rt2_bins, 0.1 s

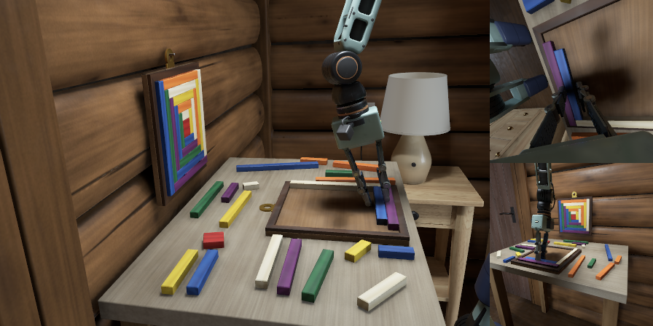R 323 -100 45, -28 0 -96, 96 1 -28, 26. Base. Camera 375 802 403, 24 -92 -30, -97 -24 -5

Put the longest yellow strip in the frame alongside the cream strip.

0 129 128 132 128 128 128 207 128 128 128
